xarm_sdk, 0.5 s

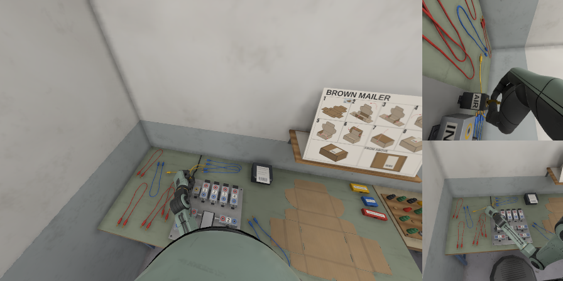R 560 186 86, 65 -39 -65, 60 79 13, 0, tips 21 42 128, 24 67 132, 8 54 76, -13 51 67. Base. Head 7 46. Camera 108 9 893, 69 8 -72, 11 -99 0
arm.set_servo_cartesian([559.7, 186.4, 85.8, 169.1, 48.4, 134.3])
arm.set_gripper_position(0)
arm.move_thumb(20.8, 42.2, 128.5)
arm.move_index(24.4, 67.1, 132.0)
arm.move_middle(8.0, 54.1, 75.9)
arm.move_ring(-13.4, 51.4, 67.5)
base.move(0.0, 0.0, 0.0)
head.move(6.6, 45.9)

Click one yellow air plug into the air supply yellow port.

arm.set_servo_cartesian([563.3, 184.8, 98.7, 172.0, 48.8, 139.5])
arm.set_gripper_position(21)
arm.move_thumb(20.8, 39.1, 128.7)
arm.move_index(24.5, 69.2, 132.1)
arm.move_middle(8.0, 54.1, 75.8)
arm.move_ring(-13.4, 51.4, 67.4)
